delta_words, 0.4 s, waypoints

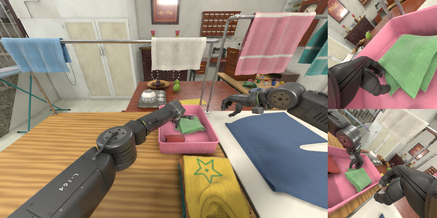R 281 292 443, -14 95 27, -45 -31 84, 26, tips 12 20 104, 17 59 105, 4 59 105, -11 59 102, -23 61 92. L 75 460 558, 0 100 5, -10 5 -99, 28, tips 12 -19 104, 18 -60 105, 4 -59 106, -11 -60 102, -23 -62 92. Base. Head 0 32. Camera 1268, 0 53 85, 100 0 0

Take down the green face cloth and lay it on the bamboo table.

R right 0 tipaway 0t500500500i500501500m500501500r500500500l500500500 L right 1 down 9 close 1t500500500m500499500r500500500l500500500 B500500500 E500500
